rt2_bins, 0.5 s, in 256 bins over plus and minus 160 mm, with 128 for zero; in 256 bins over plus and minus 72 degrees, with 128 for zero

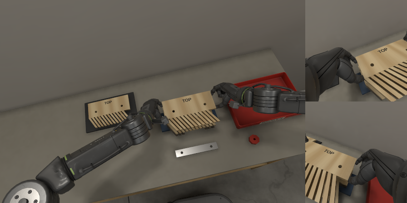R 544 -104 130, 0 46 -89, 100 0 0, 27, tips 10 12 105, 12 67 106, 5 37 62, -8 34 56, -18 33 51. L 539 98 130, 2 -46 -89, -100 -4 0, 27, tips 11 -12 105, 12 -66 106, 5 -36 62, -8 -34 56, -18 -33 50. Base. Camera 253 107 814, 44 3 -90, -17 -98 -11

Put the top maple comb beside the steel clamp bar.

0 55 127 121 128 128 128 171 130 128 127 128 128 128 128 128 128 128 128 128 128 128 128 56 127 121 128 128 128 168 130 128 128 128 128 128 128 128 128 128 128 128 128 128 128 128 128 128
